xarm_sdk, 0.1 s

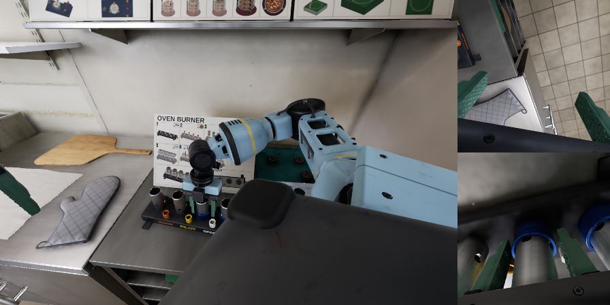R 381 -297 54, -7 16 -99, -92 -40 0, 57. L 431 31 340, 0 0 -100, 0 100 0, 110. Base. Head -55 36. Camera 121 -72 536, 46 -66 -59, -82 -57 0
right.set_servo_cartesian([380.7, -297.0, 54.5, -180.0, 9.9, -66.5])
right.set_gripper_position(441)
left.set_servo_cartesian([431.1, 31.2, 340.4, -180.0, 0.1, -180.0])
left.set_gripper_position(850)
base.move(0.0, 0.0, 0.0)
head.move(-55.0, 36.0)

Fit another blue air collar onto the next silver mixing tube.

right.set_gripper_position(457)
base.move(-0.1, 0.1, 0.0)
head.move(-54.9, 36.0)
